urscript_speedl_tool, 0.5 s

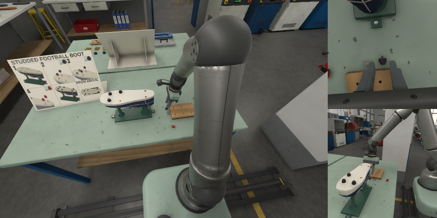R 23 576 484, -26 96 -4, -14 1 99, 26. Camera 632, 0 79 61, 100 0 0

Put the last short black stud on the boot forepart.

speedl(in_tool([-0.008, 0.000, 0.036, -0.02, 0.00, 0.01]), a=5)
rq_move(205)
